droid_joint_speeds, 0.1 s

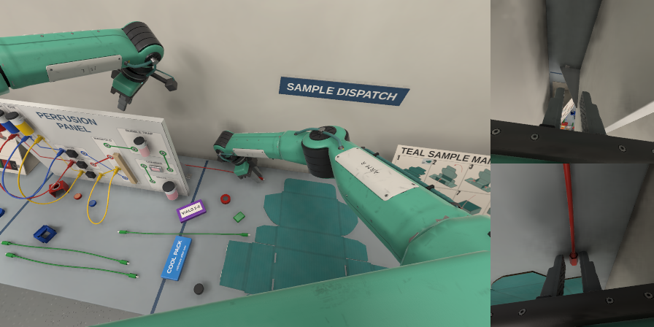R joints 67 3 -108 44 -108 93 -21, 642 -152 16, -19 -55 -82, 94 -34 1, 20. L joints 101 24 -109 77 -106 96 -59, 732 241 354, 19 54 -82, -94 34 1, 22. Torso joints 773. Base. Camera 133 -12 758, 62 -10 -78, -17 -99 0

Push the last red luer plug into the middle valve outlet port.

[0.00, 0.00, 0.00, 0.00, 0.00, 0.00, 0.00, 1.00, 0.00, 0.00, 0.00, 0.00, 0.00, 0.00, 0.00, 0.80, 0.000, 0.000, 0.000, 0.00]
